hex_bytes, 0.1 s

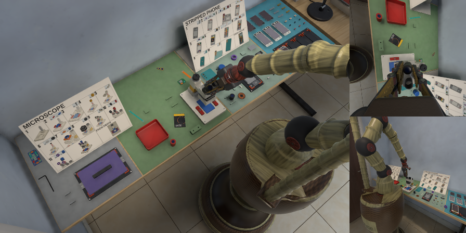R 192 1046 691, -37 89 25, -52 -43 74, 25. Base. Camera 2092, 3 89 46, 100 -3 0

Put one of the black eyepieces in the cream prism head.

7FC7FE810800800800FF7800800800
